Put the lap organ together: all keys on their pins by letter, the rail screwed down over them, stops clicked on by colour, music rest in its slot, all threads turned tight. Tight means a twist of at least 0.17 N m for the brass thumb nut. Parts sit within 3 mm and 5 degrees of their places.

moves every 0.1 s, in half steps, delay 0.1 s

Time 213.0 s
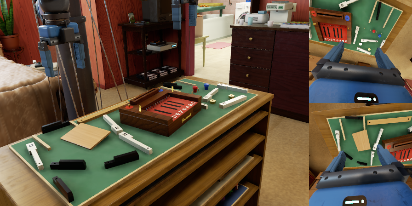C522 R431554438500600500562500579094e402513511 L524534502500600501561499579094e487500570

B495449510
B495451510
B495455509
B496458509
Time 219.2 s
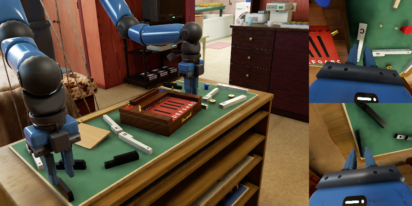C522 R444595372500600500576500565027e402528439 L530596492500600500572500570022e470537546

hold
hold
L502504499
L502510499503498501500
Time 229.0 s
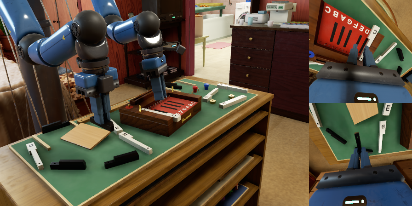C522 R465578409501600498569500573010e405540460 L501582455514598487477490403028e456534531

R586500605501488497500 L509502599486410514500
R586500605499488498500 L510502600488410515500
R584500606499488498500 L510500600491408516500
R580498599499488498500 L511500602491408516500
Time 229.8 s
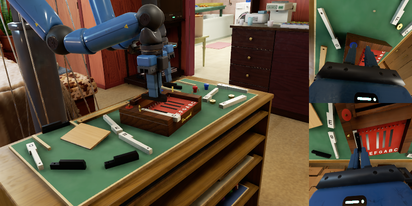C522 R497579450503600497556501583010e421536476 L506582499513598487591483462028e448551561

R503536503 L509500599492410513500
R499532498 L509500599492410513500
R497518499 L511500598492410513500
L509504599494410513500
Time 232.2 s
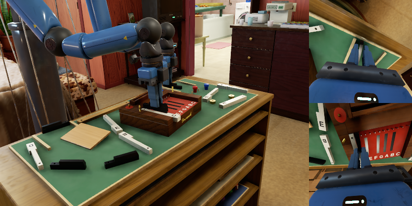C522 R497588450506600501556496583010e419537476 L509601545499600500549500587011e438556579

R498510501503500501500
R498514501503500503500
R500514500504500505500
R500512500
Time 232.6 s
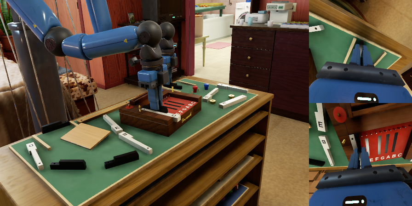C522 R497590450505600503556495582010e419537476 L509601545500600500549500587010e438556579

R500506500501500502500
hold
hold
R498500501500500500510 L500490500
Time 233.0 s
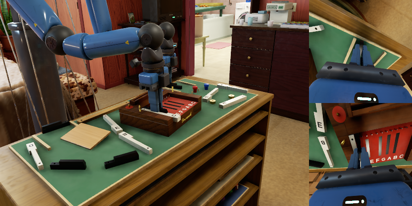C522 R497591450503600503556496582010e420536475 L509601545500600500549500587010e438556579

R498500501500500500506 L500480500
L499476498500510500500
R500500500 L499476492500524500500
L500482483500548500500
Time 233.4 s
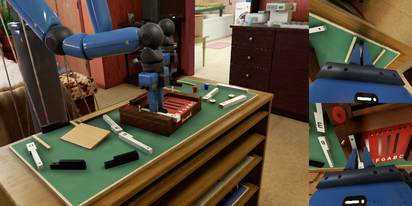C522 R497591450503600503556496582020e420536475 L509597544500600500554500584010e439556579

R500496500 L501490474502568499500
R500480500 L502496470502582499500
R502466499499500498500 L501496468500588500500
R504460499493500492500 L499494468498590501500
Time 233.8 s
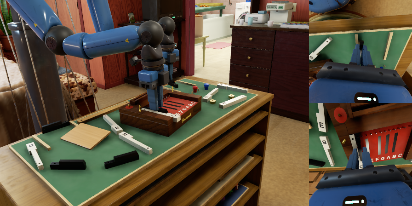C522 R497588450503600503556496582016e420536475 L510595539500600501589500545010e441555576

R501464497489500487521 L499494468499592498500
R489478493489502487500 L501496468499592498500
R474492486492504488500 L501496468500592500500
R441500476495508493500 L501494466500592500500
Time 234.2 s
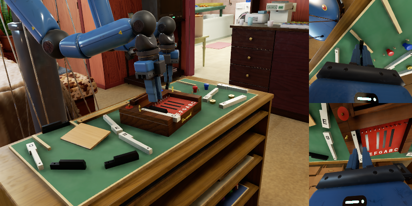C522 R496582449512599496557497582016e416540477 L510594532500600500597500478010e444554574

R410500466499510498500 L501494466499592498500
R387500457501512502500 L499494468499592498500
R376500455501514502500 L499494468500592500500
R369500453500516500500 L501494468500592500500
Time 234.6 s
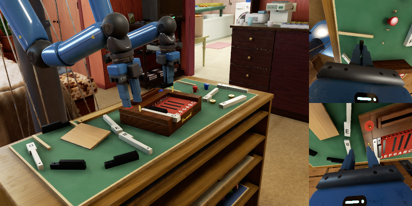C522 R475582441513599494563496577037e402548478 L510593524500600500560500420010e447554570

R371502452500516500500 L501496468500590500500
R371502452501516502500 L501496468499590498500
R371500452501516502500 L502496470499586498500
R371502452501516502500 L500496477500568500500
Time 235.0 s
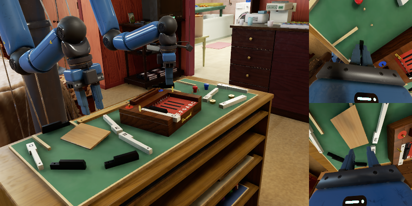C522 R447582430513599493572496569037e384554481 L510592517501600500496500400010e449552567

R371506452501514504500 L500496483500548500500
R373520454503514508500 L499498490500526500500
R382536459505514509500 L499498496500510500500
R406552469508512512500
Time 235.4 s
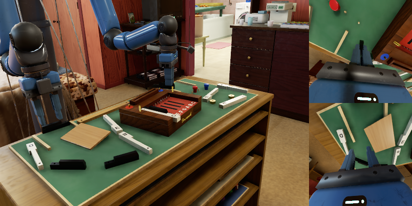C522 R419585420510599493579496561037e373556486 L510592514500600500466500406010e451551564

R435558478510508516500
R466546489507504514500
R488526496505500507500
hold
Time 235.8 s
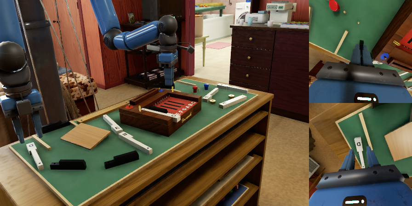C522 R407595417501600500582500557037e371556486 L510591514500600500465500406010e451551564

L501500502
hold
R500500500
hold
hold
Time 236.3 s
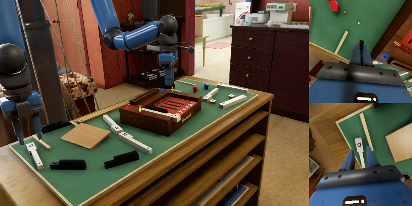C522 R407596417501600500582500557037e371556486 L511592514500600500465500406010e451551564

hold
R500500500
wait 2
R500504500500502500500
R498510501
R496520501501502502500
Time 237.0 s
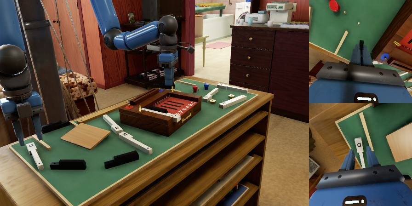C522 R407597416501600500583500556037e371556486 L511592514500600500465500406010e451551564

R496528501
R498524501
R500516500
R500508500
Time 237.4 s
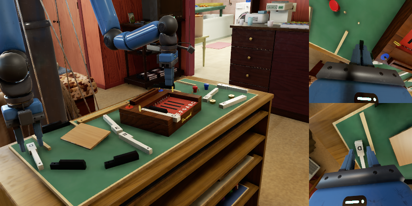C522 R407602417500600500583500556037e371556487 L511592514500600500465500406010e451551564

hold
hold
R500500500500500500463
hold
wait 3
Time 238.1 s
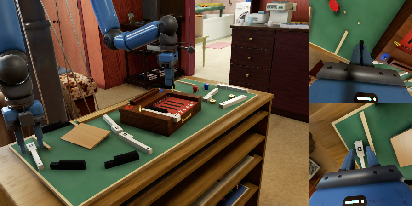C522 R407603416500600500583500556037e371556487 L511592514500600500465500406010e451551564

hold
hold
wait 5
R500492500
R501482502497498499500
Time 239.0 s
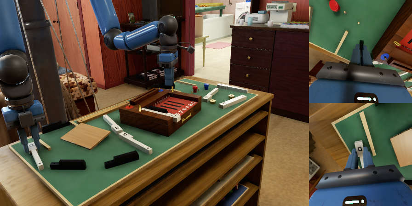C522 R407603417500600500583500556020e371556487 L511592514500600500465500406010e451551564

R511458502496490495500
R527436505493476492500
R552420509488454489500
R576416516483432487500
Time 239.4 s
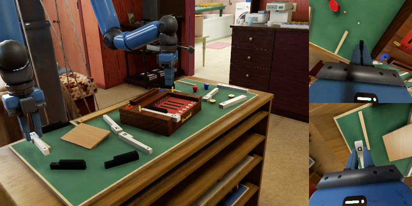C522 R411592417504600496575499567020e371556487 L511592514500600500465500406010e451551564

R590428519479418488500
R595446522478412493500
R597468523481412500500
R596486526483410506500
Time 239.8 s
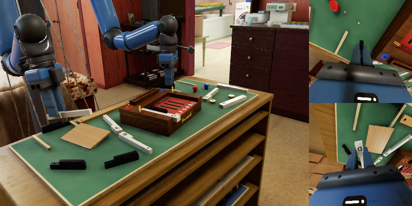C522 R431578422516598487522509597020e374556485 L511592514500600500465500406010e451551564

R594498526482410510500
R593500524482410510500
R593498524484412510500
R594498526484412510500
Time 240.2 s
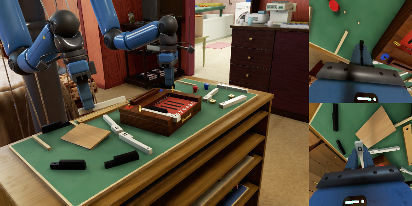C522 R452577427518597486455520587020e383554481 L511592514500600500465500406010e451551564

R594500526482410510500
R593500524482410510500
R593498524482412510500
R594498526483412512500
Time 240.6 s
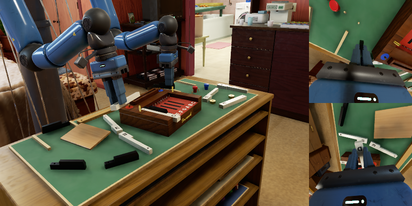C522 R472577433519597486409522536020e395550478 L511592514500600500465500406010e451551564

R594498526483410512500
R592498525482410510500
R593498524482412510500
R592498525481414511500
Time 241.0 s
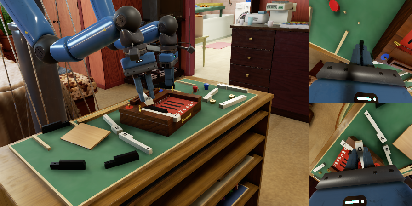C522 R493577438519597486406513468020e410543476 L511592514500600500465500406010e451551564

R585500523482420510500
R572504519486430509500
R547518513494452508500
R524534508501474510500
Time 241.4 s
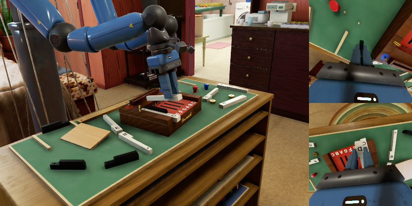C522 R511578443519597485437500422020e423534476 L511592514500600500465500406010e451551564

R506542504513490519500
R495536504521498524500
R492520503515500518500
R496506501507500508500
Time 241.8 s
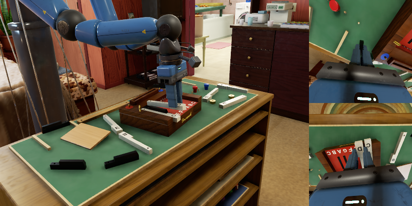C522 R512586444505600497443500418020e432525473 L511592514500600500465500406010e451551564

hold
hold
hold
hold
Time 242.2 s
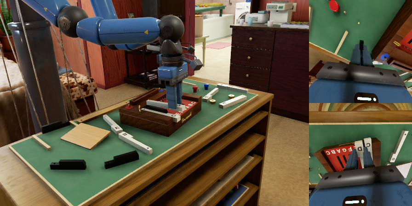C522 R511586445503600498444500417020e434522472 L511592514500600500465500406010e451551564

R497504499
R496508499
R494508500
R496506499
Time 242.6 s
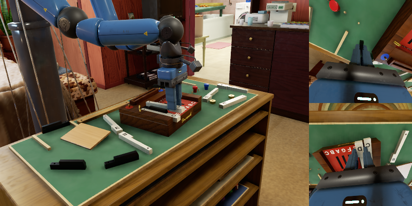C522 R511588445503600498444500417020e434522472 L511592514500600500465500406010e451551564

R495506498
R497506499
R497508499
R500510500
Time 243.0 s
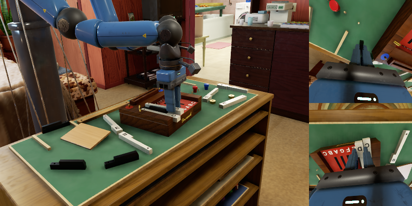C522 R510589444503600498443500418020e433523472 L511592514500600500465500406010e451551564

R500512500
R500508500
R500504500
hold
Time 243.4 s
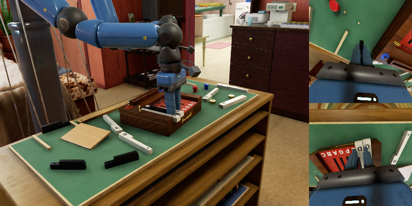C522 R510591444503600498443500417020e433523472 L511592514500600500465500406010e451551564

hold
R500502500500500500510
R500502500500500500505
hold
hold
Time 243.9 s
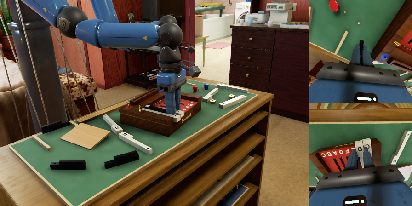C522 R510591444503600498443500418026e434522472 L511592514500600500465500406010e451551564

hold
hold
L500498500
L500492500
R500498500 L499480498497500499500
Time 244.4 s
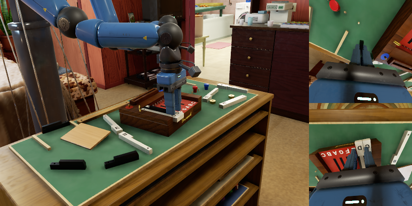C522 R510591444503600498443500418025e434522472 L511591514500600500465500406010e451551564

R500484500 L501460497492500494500
R498466501499500498500 L502444495488500491500
R489458500497504492500 L500446489488502489500
R472462499496508489508 L498460477488502489500
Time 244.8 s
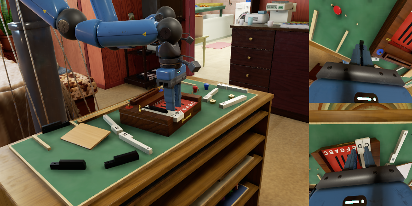C522 R510587444504600498443501418025e433524472 L511582513505600493465496406010e450552565

R436478499497516492500 L495478444493506492500
R402492499501526497500 L492492412499510496500
R378502496504532501500 L491500384499512498500
R367502496505534502500 L490500370499514496500
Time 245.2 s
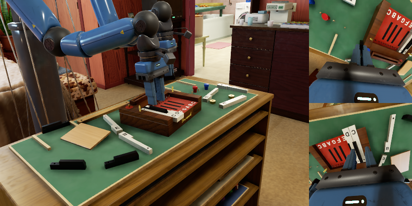C522 R494582444509599496432503427033e418537475 L510578499509599489460494409010e452550560

R370502499505532502500 L486498365499516496500
R386504502505530502500 L486498365499516496500
R420520501504522505500 L488500371498514494500
R454538501503512508500 L488506383499512496500
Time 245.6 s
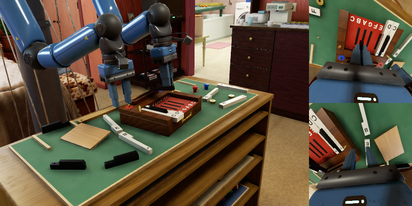C522 R468583444507600497417505444033e398549479 L507578469511599488449495414010e457541543

R479552501503506509500 L491522414505510502500
R492558501503502509500 L494534447512506509500
R498544501503500508500 L496530478512502511500
R500522500 L497516497512502511500
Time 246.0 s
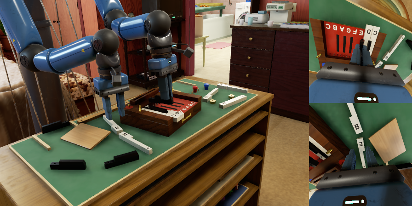C522 R464595444501600500415500448033e394551481 L505583453507600493444498417010e461529527

R499506503 L499506504
hold
hold
hold
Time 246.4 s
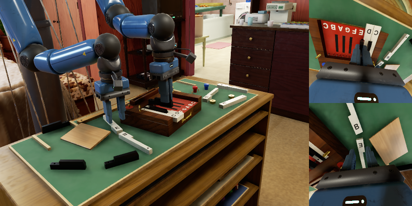C522 R464596444500600500415500448033e394551481 L505585453503600498444500417010e463524524

R499504498 L497504499
R499510498 L496506499
R497520499 L496508499
R496526501500502500500 L495508498
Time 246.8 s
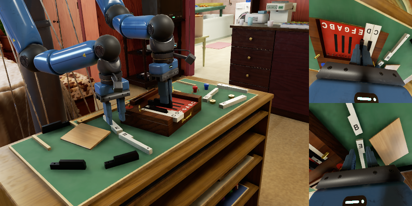C522 R464598444500600500415500448033e394551481 L505586453503600498444500417010e463524524

R498524501 L495506498
R500516500500500500467 L497504499
R500508500 L500510500501500502500
R500502500 L500514500503500503500
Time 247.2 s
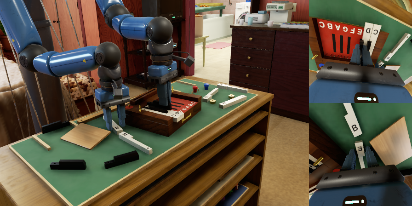C522 R463603444500600500414500448033e393551481 L504588452503600498444500417010e462524523

R500500500 L502514499504500505500
L500510500
L500504500501498502500
hold
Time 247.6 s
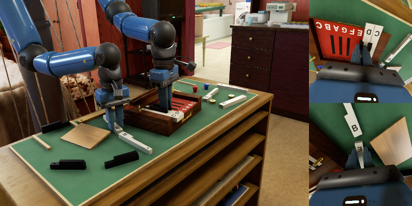C522 R463603444500600500414500448020e393551481 L504590452501600500444500417010e464521521

L500500500
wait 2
L500500500500502500510
L500500500500502500506
L501500502500500500500
hold
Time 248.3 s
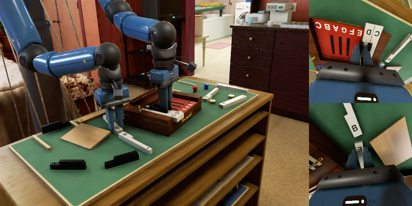C522 R463603444500600500414500448020e393551481 L504590452500600500444500417018e464520521

hold
hold
hold
hold
L500490500
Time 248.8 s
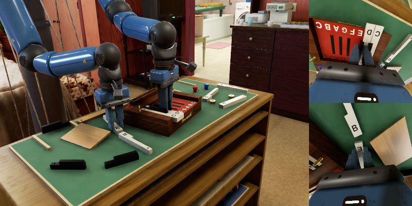C522 R463603444500600500414500448020e393551481 L504590452500600500444500417016e464520521

L500476500500498500500
L504474505500486500500
L509482514500468500500
L519492525500448500513
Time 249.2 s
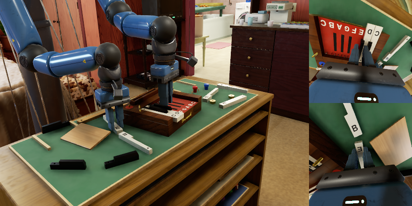C522 R463603444500600500414500448020e393551481 L505586453500600500451500413016e464521522

L527498533500426500500
R500496500 L530500538501414502500
R500488500 L530498538501410502500
R500470500 L531500540500408500500
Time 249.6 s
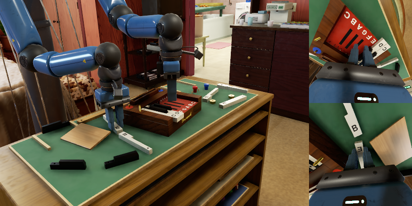C522 R463602444500600500414500448020e393551481 L511586460500600500505500400025e466525526

R500448500 L531500540500408500500
R509428501499498498500 L531498540500408500500
R525416504499494496500 L531500540500408500500
R553422507497488492500 L533500539500408500500
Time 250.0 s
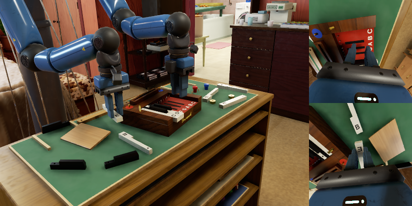C522 R465590444501600499415501447020e395551480 L518586469500600500568500427029e468528532

R590436509495480491500 L533500539501410502500
R616458510495472493500 L533500539501410502500
R632480513496468495500 L533500539500408500500
R634494514494468496500 L531500540500408500500
